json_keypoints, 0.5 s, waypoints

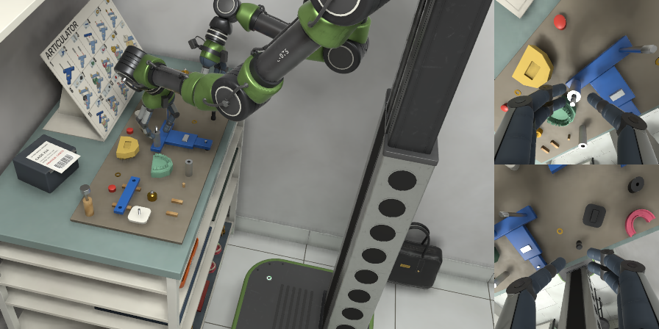R 419 -225 992, 0 0 -100, -33 -94 0, 31, tips 0 -25 145, 12 24 147, -12 24 147. L 524 -47 941, 3 5 -100, -70 -71 -6, 31, tips 0 25 145, 12 -23 146, -12 -23 147. Base. Camera 102 1089 1947, 10 -72 -68, -97 -21 8
{"right": {"points": [419.1, -224.5, 1112.3, 427.5, -200.5, 992.2, 410.7, -249.0, 992.3], "thumb": [0.0, -24.7, 145.4], "index": [11.5, 23.8, 146.8], "middle": [-11.5, 23.8, 146.8]}, "left": {"points": [520.2, -53.2, 1060.7, 506.1, -64.8, 939.4, 541.9, -28.9, 942.4], "thumb": [0.0, 24.6, 145.4], "index": [11.5, -23.4, 146.2], "middle": [-11.5, -23.1, 146.6]}, "base": [0.0, 0.0, 0.000]}

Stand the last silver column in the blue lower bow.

{"right": {"points": [417.6, -224.3, 1112.4, 427.6, -200.0, 992.5, 410.1, -249.0, 992.4], "thumb": [0.0, -24.5, 145.9], "index": [11.5, 24.2, 146.8], "middle": [-11.5, 24.2, 146.8]}, "left": {"points": [497.9, -16.2, 1093.0, 499.4, -30.4, 971.0, 547.8, -12.3, 980.8], "thumb": [0.0, 25.6, 145.4], "index": [11.5, -24.2, 146.2], "middle": [-11.5, -24.3, 146.6]}, "base": [-0.4, 0.1, 0.000]}
